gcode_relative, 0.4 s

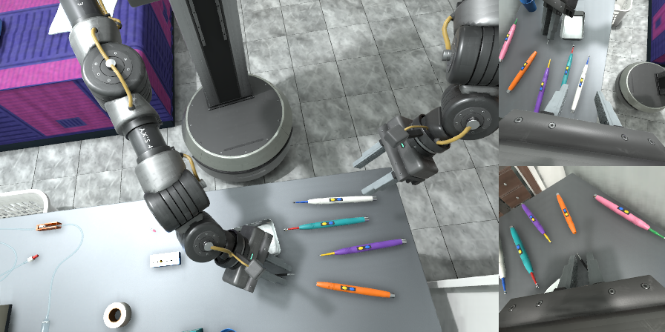R 796 -6 22, 43 58 -69, 81 -59 0, 18. L 672 202 109, 4 -59 -81, -98 14 -14, 51. Camera 838 -17 699, -40 1 -92, 26 96 -10

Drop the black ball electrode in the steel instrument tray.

T1 G91 G1 X1.0 Y0.8 Z-5.1
T2 G91 G1 X0.0 Y-0.1 Z0.0
